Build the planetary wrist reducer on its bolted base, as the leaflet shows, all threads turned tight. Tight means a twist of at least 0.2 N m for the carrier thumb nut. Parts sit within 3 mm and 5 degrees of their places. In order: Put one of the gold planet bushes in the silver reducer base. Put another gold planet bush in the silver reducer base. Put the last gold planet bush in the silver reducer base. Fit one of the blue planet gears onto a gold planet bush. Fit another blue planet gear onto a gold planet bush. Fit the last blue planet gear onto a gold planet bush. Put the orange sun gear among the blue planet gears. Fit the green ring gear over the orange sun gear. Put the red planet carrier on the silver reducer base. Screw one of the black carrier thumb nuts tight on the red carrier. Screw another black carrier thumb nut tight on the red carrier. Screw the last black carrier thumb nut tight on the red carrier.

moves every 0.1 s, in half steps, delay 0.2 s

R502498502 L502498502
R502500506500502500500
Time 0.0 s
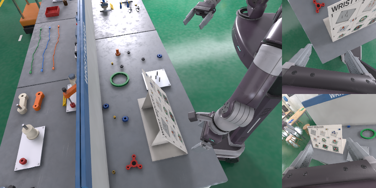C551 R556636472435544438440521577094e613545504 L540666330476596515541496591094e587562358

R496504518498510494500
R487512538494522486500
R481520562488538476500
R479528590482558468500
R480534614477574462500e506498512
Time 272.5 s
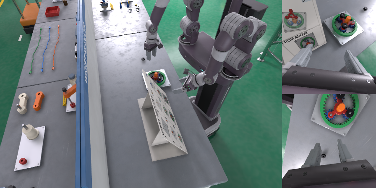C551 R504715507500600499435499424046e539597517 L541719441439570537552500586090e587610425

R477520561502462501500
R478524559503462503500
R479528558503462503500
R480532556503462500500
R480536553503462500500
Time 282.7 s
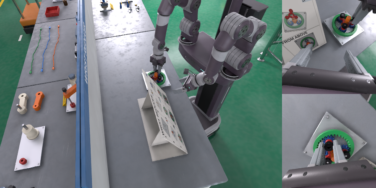C551 R515733490500600500583500444026e532608500 L541719441439571537552500586090e587610425

R500500500499562502511
R500500500500498500500
R502498501500430500500
R502498501502398501500
R502498501502390501500
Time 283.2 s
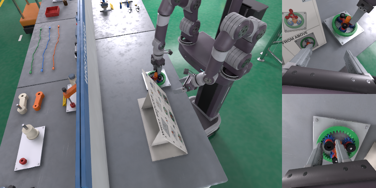C551 R515733489499600500555501416037e532608500 L541719441439571537552500586090e587610425

R502500501503392500500
R502500501503390500500
R502498501502390501500
R502498501500406500483
R500498500500480500500
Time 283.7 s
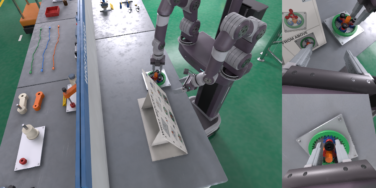C551 R515733489500600501600500499037e531608499 L541719441439571537552500586090e587610425

R500500500500562500500
R500500500497602500500
R500500500497610500492
R500498500498610499500
R500498500500608500500e506500502
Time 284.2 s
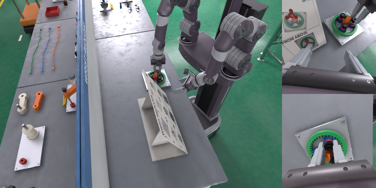C551 R515733489500600500600500496025e531608499 L541719441439570537552500586090e587610425

R500498500497610500500
R500498500497594500512
R500498500500520500500
R502498501502440501500
R502500501502400501500
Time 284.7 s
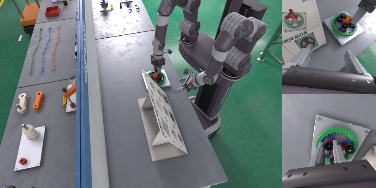C551 R515733489499600500553500415034e531608500 L541719441439571537552500586090e587610426

R502500501500390500500
R502498501501388498500
R502498501502390501500
R501500498502390501500
R503500500502406501483
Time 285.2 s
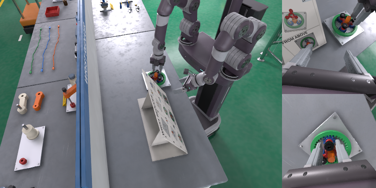C551 R515733489500600500598500479037e531608500 L541719441439571537552500586090e587610426

R502498501500482500500
R502498501500562500500
R502498501500602500500
R502498501497610500500
R502498501497610500490
